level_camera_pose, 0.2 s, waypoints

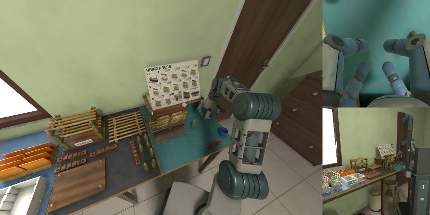R 331 601 525, -1 100 -1, -92 0 39, 40, tips 0 -30 158, 30 0 157, 0 29 157, -29 0 158. Base. Head 25 45. Camera 707, 0 71 71, 100 0 0
R583650381499600499408500539040t500500500i500500500m500500500r500500500 B500500500 E500500

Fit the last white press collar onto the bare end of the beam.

R592657389500600500408500540039t500501500i501500500r499500500
